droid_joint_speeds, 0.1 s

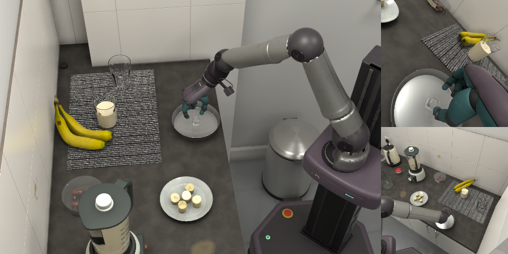R joints 77 34 -11 97 59 42 -97, 203 -504 64, 0 0 -100, 86 -51 0, 23, tips 15 20 124, 15 73 126, 6 44 74, -10 40 66, -21 39 60. Torso joints 668. Camera 1262 321 1593, -50 -40 -77, -63 78 1

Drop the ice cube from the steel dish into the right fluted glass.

[0.07, 0.07, 0.04, 0.02, 0.07, -0.04, -0.13, 0.79, -0.003, 0.026, 0.001, 0.000, -0.030, 0.004, 0.000, 0.000, 0.000, 0.000, 0.000, 0.000, 0.000, 0.000, 0.000, 0.000]
